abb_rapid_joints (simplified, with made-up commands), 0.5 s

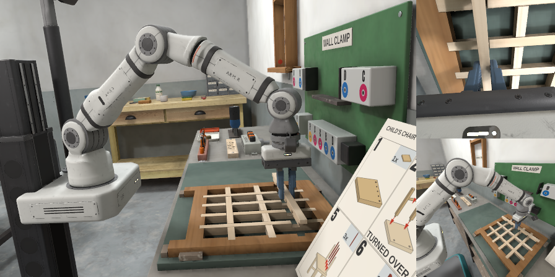R joints 21 46 76 0 58 66, 664 -232 70, 0 0 -100, -100 -6 0, 14. Torso joints 400. Camera 548 -1002 383, -9 97 -21, 99 7 -8
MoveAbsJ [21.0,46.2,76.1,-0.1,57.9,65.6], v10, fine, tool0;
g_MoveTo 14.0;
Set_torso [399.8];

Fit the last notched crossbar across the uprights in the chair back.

MoveAbsJ [21.1,47.6,76.5,0.1,56.2,66.5], v40, fine, tool0;
g_MoveTo 0.0;
